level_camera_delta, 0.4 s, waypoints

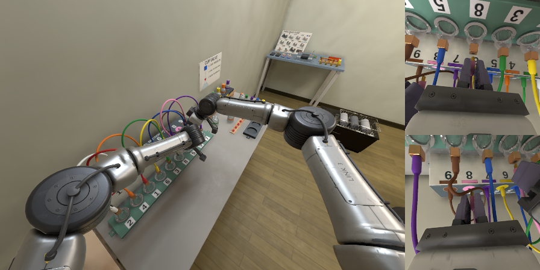R -67 446 493, -57 80 18, -30 0 -95, 12. L -112 497 393, -44 82 37, -64 0 -77, 12. Base. Camera 606, 0 73 69, 100 0 0

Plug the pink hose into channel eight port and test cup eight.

R529497480498497500488 L500500500500500500488 B500500500
